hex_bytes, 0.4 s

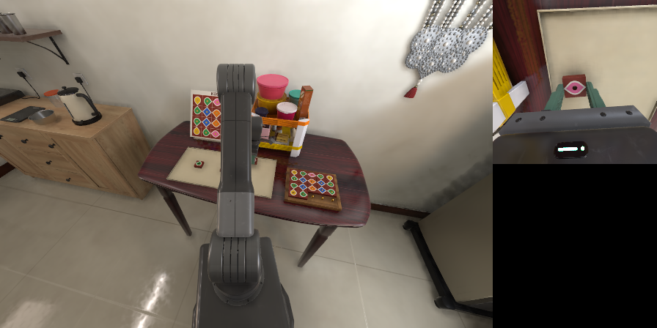R 40 689 716, 0 100 0, -16 0 -99, 43. Base. Camera 734, 0 71 70, 100 0 0

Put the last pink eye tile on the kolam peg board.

A31967639803800540B0D800800800
